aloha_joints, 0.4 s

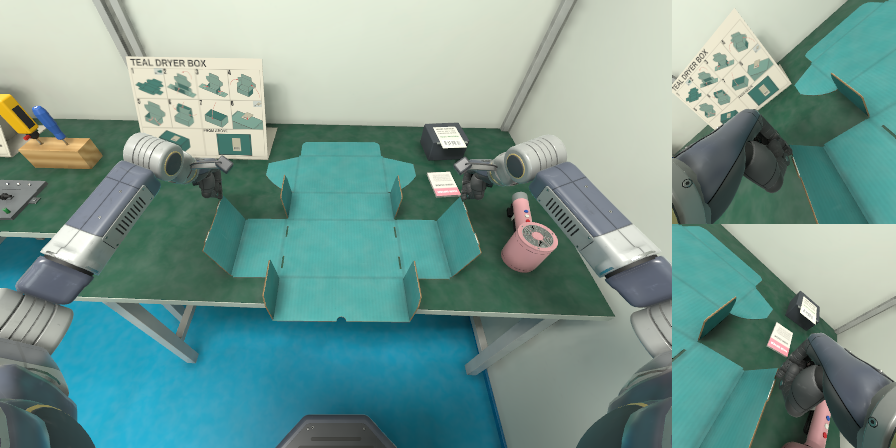R joints 53 66 -75 75 50 -62 20, 625 -321 117, 1 -1 -100, 100 -1 1, 0, tips 21 44 80, 17 50 125, 6 43 74, -10 40 66, -22 38 60. L joints 48 62 -68 75 45 -66 19, 631 291 116, 1 1 -100, -100 1 -1, 0, tips 21 -44 80, 17 -48 124, 7 -43 74, -9 -40 67, -22 -38 60. Torso joints 540. Base. Head 0 50. Camera 108 0 637, 64 0 -77, 0 -100 0
[0.830, 1.084, -1.191, 1.308, 0.777, -1.144, 0.339, 0.00, 0.021, -0.044, 0.080, 0.017, -0.048, 0.124, 0.007, -0.043, 0.074, -0.009, -0.040, 0.067, -0.022, -0.038, 0.060, 0.918, 1.155, -1.301, 1.312, 0.871, -1.080, 0.356, 0.00, 0.021, 0.044, 0.080, 0.017, 0.050, 0.125, 0.006, 0.043, 0.074, -0.010, 0.040, 0.066, -0.022, 0.038, 0.060, 0.540, 0.000, 0.000, 0.000, 0.000, 0.879]

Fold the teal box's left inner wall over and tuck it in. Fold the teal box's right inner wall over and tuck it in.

[0.859, 1.112, -1.168, 1.376, 0.811, -1.221, 0.344, 0.00, 0.021, -0.044, 0.081, 0.017, -0.047, 0.124, 0.007, -0.043, 0.075, -0.009, -0.040, 0.066, -0.022, -0.038, 0.060, 0.948, 1.184, -1.273, 1.372, 0.909, -1.152, 0.355, 0.00, 0.021, 0.044, 0.080, 0.018, 0.047, 0.124, 0.006, 0.043, 0.074, -0.010, 0.040, 0.066, -0.022, 0.038, 0.060, 0.540, 0.000, 0.000, 0.000, -0.003, 0.879]
